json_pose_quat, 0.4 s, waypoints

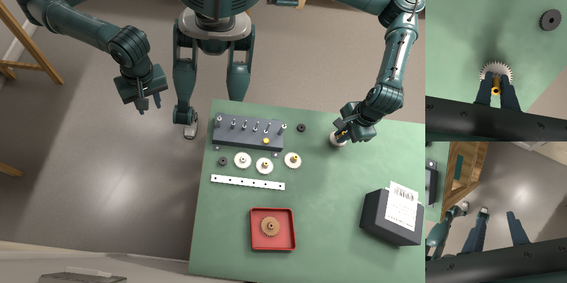R 460 -172 162, 1 0 -100, 48 -88 1, 37. L 460 416 41, 1 0 -100, -99 -15 -1, 14. Base. Camera 820 -14 735, -42 3 -91, -3 100 5
{"right": {"position": [0.460, -0.172, 0.162], "rotation": [0.003, 0.969, 0.247, 0.004], "gripper": 0.037}, "left": {"position": [0.460, 0.416, 0.041], "rotation": [0.002, -0.759, 0.652, -0.004], "gripper": 0.014}, "base": [0.000, 0.000, 0.000]}

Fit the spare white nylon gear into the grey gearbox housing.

{"right": {"position": [0.460, -0.172, 0.161]}, "left": {"position": [0.457, 0.287, 0.114], "rotation": [0.001, -0.714, 0.700, -0.003], "gripper": 0.010}}
